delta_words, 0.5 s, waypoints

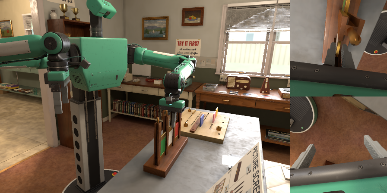R -289 207 671, 0 100 0, 20 0 -98, 110. L 125 367 887, -1 100 0, -90 -1 45, 14. Base. Camera 527, 0 25 97, 100 -1 0

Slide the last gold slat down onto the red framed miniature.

L right 2 up 88 away 3 B500500500
